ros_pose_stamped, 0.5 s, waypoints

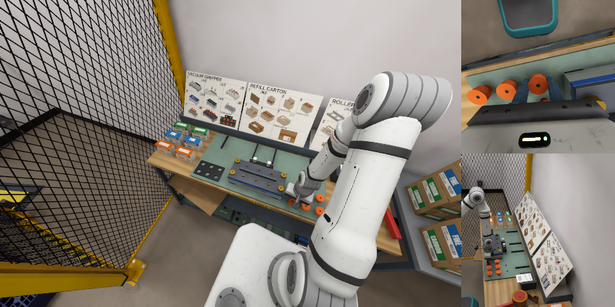R 384 41 822, 0 -1 -100, 3 100 -1, 37. Base. Camera -9 184 1574, 55 28 -79, 46 -89 0
pose: {position: {x: 0.3845, y: 0.0411, z: 0.8215}, orientation: {x: -0.017, y: -1.000, z: 0.004, w: 0.000}}
gripper: {position: 0.0368}
base: {forward: 0.0000, left: 0.0000, turn_left: 0.000}

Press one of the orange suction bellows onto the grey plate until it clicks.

pose: {position: {x: 0.3853, y: 0.0423, z: 0.8705}, orientation: {x: -0.017, y: -1.000, z: 0.004, w: 0.000}}
gripper: {position: 0.0269}
base: {forward: 0.0001, left: 0.0000, turn_left: 0.000}
